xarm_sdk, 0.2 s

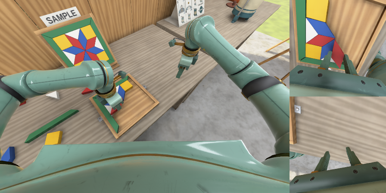R 507 -201 87, 0 2 -100, 92 -40 -1, 52. L 330 130 64, 0 0 -100, -76 -65 0, 37. Base. Camera 139 -1 485, 48 -1 -88, -2 -100 0
right.set_servo_cartesian([506.9, -200.7, 86.9, -179.5, -0.7, 66.7])
right.set_gripper_position(404)
left.set_servo_cartesian([330.0, 130.4, 63.9, -180.0, 0.0, -49.7])
left.set_gripper_position(288)
base.move(0.0, 0.0, 0.0)

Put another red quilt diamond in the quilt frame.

left.set_servo_cartesian([329.4, 127.5, 59.5, -180.0, 0.0, -49.7])
left.set_gripper_position(212)
